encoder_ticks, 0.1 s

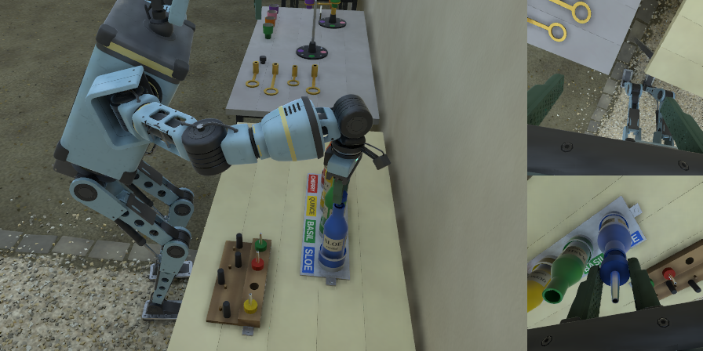R joints 133 55 -89 58 -91 105 -147, 575 -524 243, -1 -1 -100, -50 -86 1, 30. L joints 15 134 35 103 135 -92 33, 422 327 379, 0 0 -100, 0 -100 0, 110. Torso joints 373. Base. Camera 347 -1322 945, 5 78 -63, 100 -6 1
3560,2677,1039,2712,1018,3244,377,30,2224,3578,2442,3221,3583,1003,2428,110,373,0,0,2048

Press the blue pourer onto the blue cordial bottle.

3539,2688,1039,2729,1019,3223,383,0,2224,3577,2442,3221,3583,1002,2427,110,373,0,0,2048
